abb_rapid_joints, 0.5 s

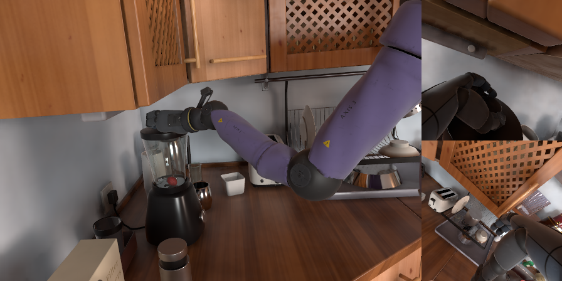R joints 106 10 -73 102 -108 106 -94, 413 9 571, 0 0 -100, 100 0 0, 83, tips 17 -11 104, 26 92 107, 7 92 107. L joints 9 28 39 87 -21 -40 100, 423 750 347, 83 38 -41, 32 -92 -21, 33, tips 21 -17 105, 26 -65 106, 7 -66 106. Torso joints 612. Camera -419 544 512, 96 9 -26, 7 -99 -8
T_ROB_R: MoveAbsJ [106.5,10.0,-72.9,101.6,-108.2,106.4,-94.2], vmax, fine, tool0;
T_ROB_R: g_MoveTo 82.6;
T_ROB_R: Set_thumb [16.7,-10.8,104.2];
T_ROB_R: Set_index [26.3,91.7,106.6];
T_ROB_R: Set_middle [7.2,91.7,106.6];
T_ROB_L: MoveAbsJ [9.3,27.6,38.8,86.9,-20.8,-39.7,100.1], vmax, fine, tool0;
T_ROB_L: g_MoveTo 32.5;
T_ROB_L: Set_thumb [20.6,-17.4,105.4];
T_ROB_L: Set_index [26.3,-65.5,106.3];
T_ROB_L: Set_middle [7.2,-65.5,106.3];
Set_torso [612.2];

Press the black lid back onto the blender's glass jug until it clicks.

T_ROB_R: MoveAbsJ [106.6,10.0,-72.8,101.6,-108.1,106.5,-94.2], vmax, fine, tool0;
T_ROB_L: MoveAbsJ [8.6,29.0,37.8,88.2,-18.1,-43.9,99.7], vmax, fine, tool0;
T_ROB_L: g_MoveTo 37.4;
T_ROB_L: Set_thumb [20.5,-13.5,105.5];
T_ROB_L: Set_index [26.3,-68.9,106.5];
T_ROB_L: Set_middle [7.2,-68.9,106.5];
